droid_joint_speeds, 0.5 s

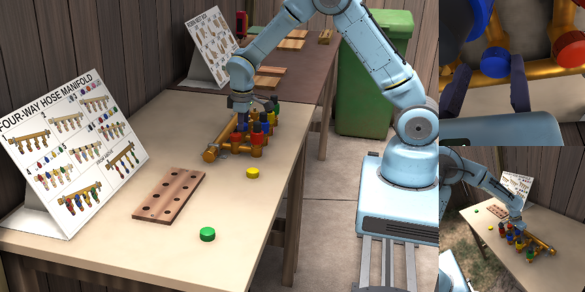R joints 0 33 -4 106 -9 47 -18, 557 -28 62, 1 0 -100, 1 100 0, 50. Torso joints 493. Camera 204 1311 662, 27 -86 -44, -95 -30 0

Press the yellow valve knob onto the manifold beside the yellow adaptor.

[-0.17, -0.24, -0.01, -0.02, -0.12, 0.31, 0.09, 0.30, 0.000]
